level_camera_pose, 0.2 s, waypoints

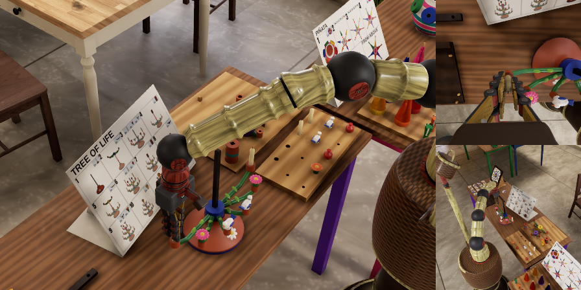R -62 1213 961, -1 100 1, 60 0 80, 11. Base. Camera 1387, 3 69 72, 100 -4 0
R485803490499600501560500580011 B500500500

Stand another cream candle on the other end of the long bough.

R485803490499600501560500580025
